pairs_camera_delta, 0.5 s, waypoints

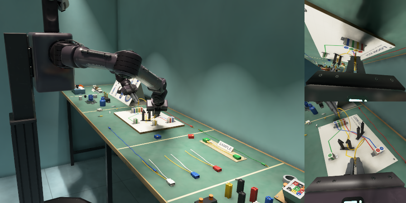R 15 70 1487, -10 51 86, 99 -1 12, 7. L -101 0 1752, 53 81 -26, 63 -16 76, 7. Base. Camera 526, 2 -97 -25

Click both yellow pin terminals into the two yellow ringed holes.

R: position x=+0 y=+0 z=+0 grip=-7 | L: position x=+2 y=+0 z=+0 rotation rx=+0.0 ry=+0.0 rz=+0.1 grip=-7 | base forward=+0 left=+0 turn_left=+0.0
